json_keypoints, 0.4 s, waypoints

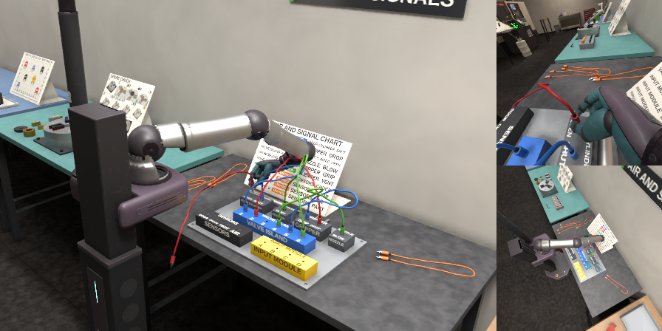R 538 -14 907, -72 8 -69, 11 99 0, 2, tips 16 36 124, 17 60 125, 6 45 62, -10 44 55, -22 42 51. Base. Camera -746 -1130 1726, 68 61 -40, 67 -74 2
{"arm": {"points": [624.2, -24.2, 990.2, 536.8, -25.2, 907.3, 539.2, -3.5, 907.3], "thumb": [15.7, 35.5, 124.0], "index": [16.7, 59.7, 125.5], "middle": [6.0, 45.0, 62.2], "ring": [-9.9, 43.7, 55.5], "little": [-21.9, 41.7, 50.7]}, "base": [0.0, 0.0, 0.000]}

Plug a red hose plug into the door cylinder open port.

{"arm": {"points": [623.8, -24.0, 981.1, 536.7, -24.3, 897.9, 539.0, -4.4, 897.9], "thumb": [17.7, 51.1, 118.9], "index": [18.7, 44.8, 119.5], "middle": [6.0, 45.0, 62.3], "ring": [-10.0, 43.9, 55.1], "little": [-21.3, 41.3, 51.0]}, "base": [0.0, 0.2, 0.000]}
